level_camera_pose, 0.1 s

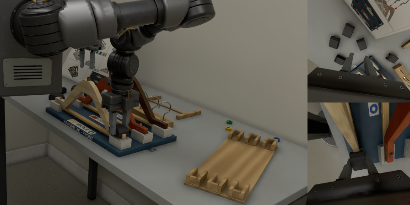R -67 470 1167, 0 100 0, 74 0 67, 37. L -251 397 1676, 0 100 0, 97 0 -26, 32. Base. Camera 1359, 3 30 95, 100 -9 0
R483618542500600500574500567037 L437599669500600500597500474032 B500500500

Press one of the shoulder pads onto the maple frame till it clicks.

R483618542500600500574500567058 L437599669500600500597500474058
